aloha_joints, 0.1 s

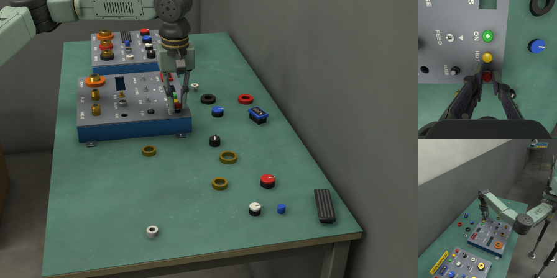R joints -54 96 82 103 82 96 58, 723 18 78, 0 0 -100, 95 -31 1, 18. Torso joints 618. Base. Camera 220 -1000 664, 43 74 -52, 87 -50 1
[-0.944, 1.675, 1.432, 1.796, 1.437, 1.676, 1.016, 0.15, 0.618, 0.000, 0.000, 0.000]

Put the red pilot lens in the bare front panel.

[-0.946, 1.668, 1.441, 1.801, 1.446, 1.667, 1.015, 0.08, 0.618, 0.000, 0.000, 0.000]
